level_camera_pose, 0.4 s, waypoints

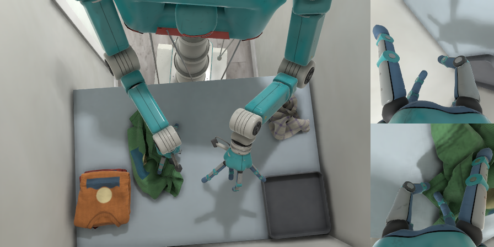R -63 1120 53, -4 100 -7, -94 -1 34, 15, tips 0 -15 122, 93 0 112, 0 14 122, -92 0 113. L 148 945 -60, -8 62 -78, -9 78 62, 34, tips 0 24 123, 92 0 112, 0 -24 123, -96 0 109. Base. Camera 1932, 0 99 13, 100 0 0
R484780263496600493406499534015t500500500i500500500m500500500r500500500 L537736235492562422491578562034t500500500i500500500m500500500r500500500 B500500500

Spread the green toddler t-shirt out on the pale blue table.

R484781263496600493406499534000t500510495i501500499m500486492r497500497 Li504500496
